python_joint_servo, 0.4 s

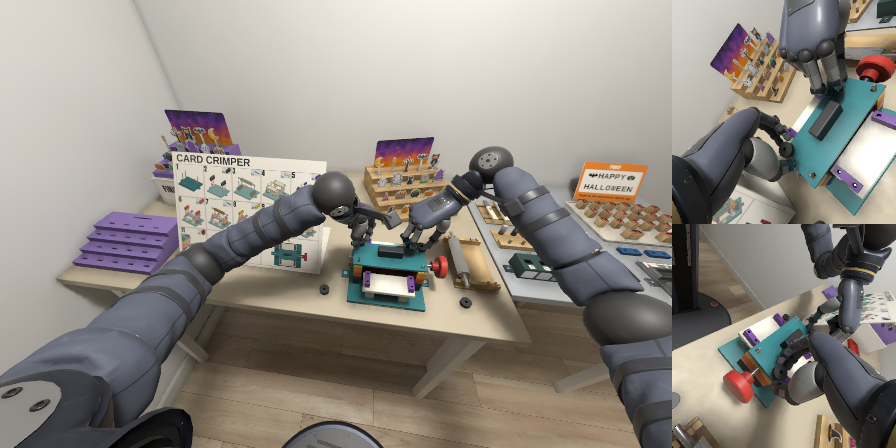R joints 70 24 -52 74 99 -100 -68, 546 -90 114, 1 0 -100, -44 90 -1, 24, tips 15 27 125, 24 66 125, 5 66 124, -10 40 59, -22 40 53. L joints 59 26 -52 114 41 -97 46, 527 57 112, -1 0 -100, -95 30 1, 25, tips 14 -27 124, 24 -67 125, 5 -66 124, -10 -40 59, -22 -39 53. Torso joints 653. Base. Camera 132 21 521, 72 18 -67, 25 -97 0
right.servo_j([1.219, 0.419, -0.915, 1.288, 1.723, -1.737, -1.188])
right.gripper.move(0.024)
right.move_thumb(0.015, 0.027, 0.125)
right.move_index(0.024, 0.066, 0.125)
right.move_middle(0.005, 0.066, 0.124)
right.move_ring(-0.010, 0.040, 0.059)
right.move_little(-0.022, 0.040, 0.053)
left.servo_j([1.024, 0.450, -0.903, 1.986, 0.712, -1.693, 0.798])
left.gripper.move(0.025)
left.move_thumb(0.014, -0.027, 0.124)
left.move_index(0.024, -0.067, 0.125)
left.move_middle(0.005, -0.066, 0.124)
left.move_ring(-0.010, -0.040, 0.059)
left.move_little(-0.022, -0.039, 0.053)
torso.move(0.653)
base.move(0.000, 0.000, 0.000)

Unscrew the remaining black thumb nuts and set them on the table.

right.servo_j([1.061, 0.595, -0.836, 1.737, 1.322, -1.403, -0.201])
right.gripper.move(0.030)
right.move_thumb(0.015, 0.024, 0.125)
right.move_index(0.024, 0.069, 0.125)
right.move_middle(0.005, 0.068, 0.124)
right.move_ring(-0.010, 0.041, 0.062)
right.move_little(-0.022, 0.039, 0.057)
left.servo_j([1.055, 0.526, -0.844, 1.754, 1.318, -1.428, -0.221])
left.gripper.move(0.030)
left.move_thumb(0.014, -0.024, 0.124)
left.move_index(0.024, -0.069, 0.125)
left.move_middle(0.005, -0.068, 0.124)
left.move_ring(-0.010, -0.040, 0.061)
left.move_little(-0.021, -0.039, 0.057)
